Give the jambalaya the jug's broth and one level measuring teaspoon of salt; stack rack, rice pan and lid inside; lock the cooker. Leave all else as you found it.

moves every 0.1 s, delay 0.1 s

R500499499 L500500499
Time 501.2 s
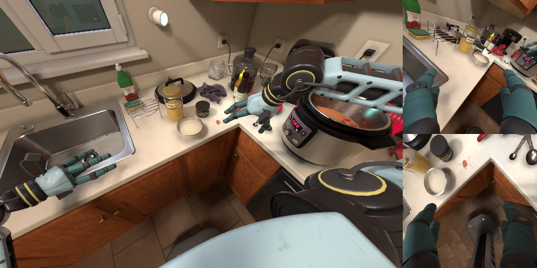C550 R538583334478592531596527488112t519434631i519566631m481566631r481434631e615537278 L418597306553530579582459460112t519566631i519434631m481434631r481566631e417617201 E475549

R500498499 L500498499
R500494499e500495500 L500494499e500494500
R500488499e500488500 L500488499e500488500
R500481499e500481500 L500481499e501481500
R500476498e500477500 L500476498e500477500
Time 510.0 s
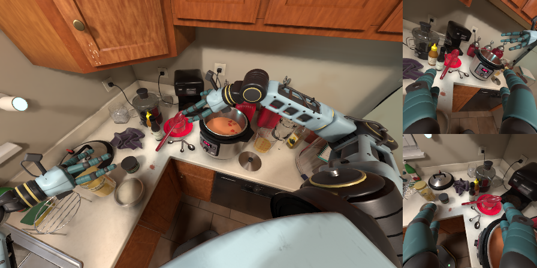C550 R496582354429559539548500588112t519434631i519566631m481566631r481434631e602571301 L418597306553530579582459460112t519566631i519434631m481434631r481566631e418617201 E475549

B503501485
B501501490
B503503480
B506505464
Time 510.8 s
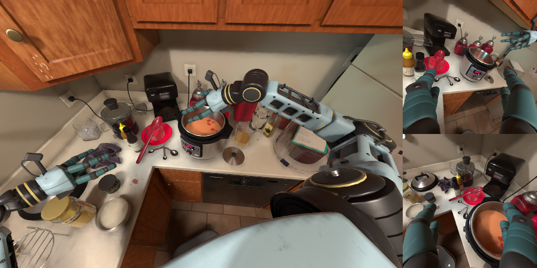C550 R496582354429559539548500588112t519434631i519566631m481566631r481434631e602572302 L418597306553530579582459460112t519566631i519434631m481434631r481566631e418617201 E475549

B511508439
B509507447
B507506459
B504504475
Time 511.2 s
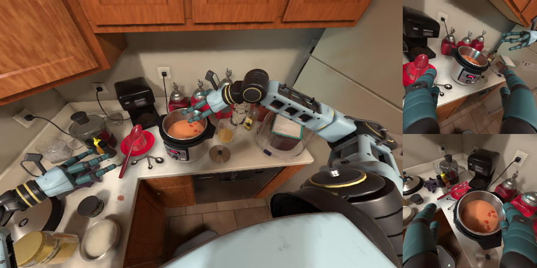C550 R496582354429559539548500588112t519434631i519566631m481566631r481434631e602571302 L418597306553530579582459460112t519566631i519434631m481434631r481566631e418617201 E475549

hold
hold
hold
hold
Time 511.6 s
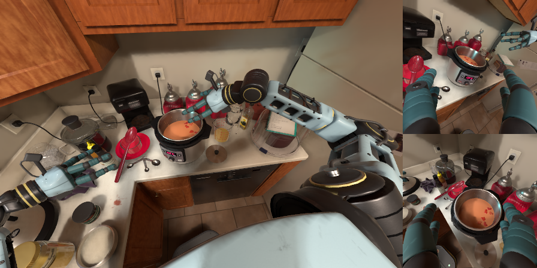C550 R496582354429559539548500588112t519434631i519566631m481566631r481434631e602571302 L418597306553530579582459460112t519566631i519434631m481434631r481566631e418617201 E475549

hold
hold
Rt500497499i500503499m500503499r500497499
Rt500489495i500511495m500511495r500489495
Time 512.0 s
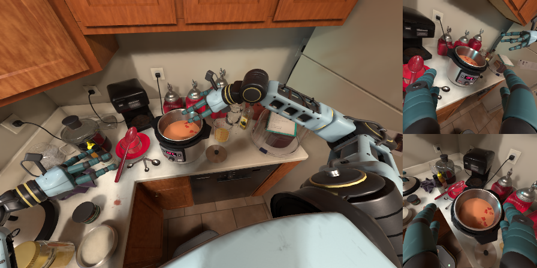C550 R496582354429559539548500588112t519434631i519566631m481566631r481434631e602571302 L418597306553530579582459460112t519566631i519434631m481434631r481566631e418617201 E475549

Rt500479488i500521488m500521488r500479488
Rt500476484i500525484m500525484r500475484
Rt500481486i500520485m500520485r500480485
hold
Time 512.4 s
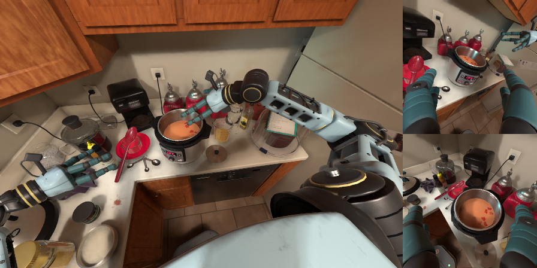C550 R496582354429559539548500588112t519409616i519589618m481589618r481411618e602571302 L418597306553530579582459460112t519566631i519434631m481434631r481566631e418617201 E475549

Rm500505495
hold
Rt500503502i500498501m500498501r500502501
R504502502500500499500t500512508i500489507m500489507r500511507
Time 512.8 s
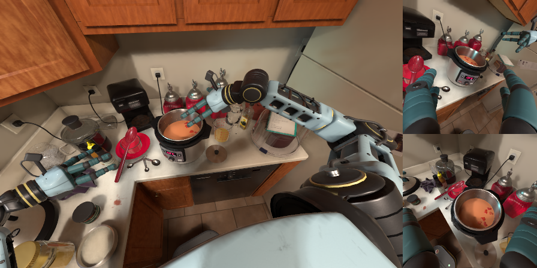C550 R496582354429559539548500588112t519406613i519594613m481594613r481406613e602571302 L418597306553530579582459460112t519566631i519434631m481434631r481566631e418617201 E475549

R508507508499499498500t500505504i500492506m500492506r500508506
R517516520498499497500t500504503i500495503r500505503
R526525532497498495500t500505502i500495502m500495503r500505502
R533532541497498493500t500504502i500496502m500495502r500504502
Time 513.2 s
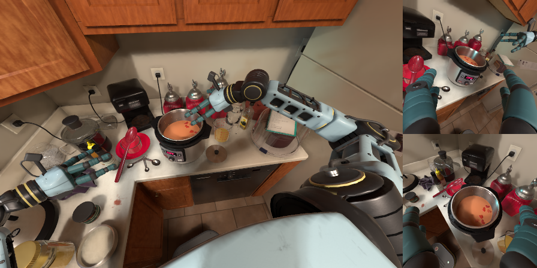C550 R501587360431563536547500588112t519414619i519586619m481586619r481414619e603571301 L418597306553530579582459460112t519566631i519434631m481434631r481566631e418617201 E475549

R538537545497498492500t500504502i500495503m500496502r500505503
R540539545497498493500t500505503i500492505m500493504r500508505
R541541543498499495500t500501501i500499501m500499501r500501501 L500499498
R541544540499499496500t500505503i500493504m500492505r500507504
